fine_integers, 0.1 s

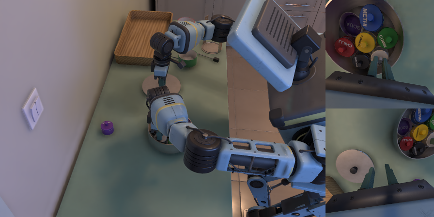R 593 -174 132, 0 1 -100, 1 100 1, 30. L 569 37 56, -1 0 -100, 0 100 0, 13. Base. Camera 419 854 1049, 12 -69 -71, -99 -16 -1
59301,-17402,13205,-149,-31368,-153,3032,56907,3686,5627,30,-31360,-24,1328,0,0,0

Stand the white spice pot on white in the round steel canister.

59297,-17405,13196,-149,-31375,-152,3031,56923,3698,5438,27,-31381,115,3028,-2,-3,0
